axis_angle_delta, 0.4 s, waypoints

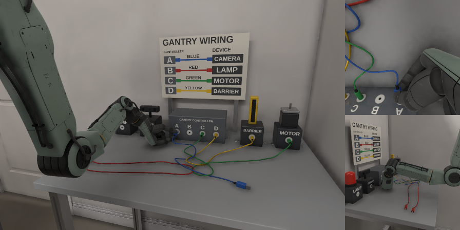R 631 -107 43, 69 -71 -14, -7 12 -99, 0, tips 21 43 148, 21 69 151, 8 54 76, -14 52 67. Base. Camera -196 -396 398, 90 31 -29, 32 -95 -3

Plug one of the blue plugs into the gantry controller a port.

position: 0.4 0.1 0.0; rotation: -0.99 -0.02 -0.12 1.3; thumb: 0.2 1.4 -0.5; index: 0.3 -1.5 -0.5; middle: 0.0 0.0 0.0; ring: 0.0 0.0 0.0
